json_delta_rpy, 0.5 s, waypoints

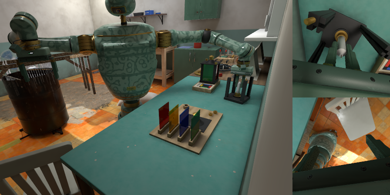R 403 -395 293, 0 0 -100, 0 -100 0, 110. L 305 664 96, 0 0 -100, -77 -64 -1, 19. Base. Camera 1161 -57 477, -90 14 -41, 17 98 -6

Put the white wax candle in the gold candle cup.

{"right": {"position": {"x": 0.1, "y": -0.1, "z": -0.1}}, "left": {"position": {"x": 0.2, "y": -0.1, "z": -3.1}, "grip": 0.29}, "base": {"forward": 0.1, "left": -0.1, "turn_left": 0.0}}
